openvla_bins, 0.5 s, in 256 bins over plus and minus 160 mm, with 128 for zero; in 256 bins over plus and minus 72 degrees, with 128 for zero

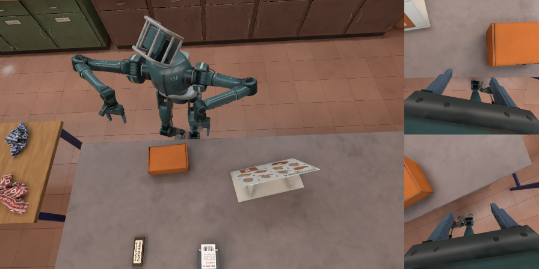R -527 -90 1386, -2 64 77, -98 -15 10, 85. L -13 -13 1333, -1 64 77, -98 -16 12, 86. Base. Camera 1414, -4 -42 -91

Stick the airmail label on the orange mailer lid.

128 128 128 128 128 128 197 128 128 128 128 128 128 198 120 194 99
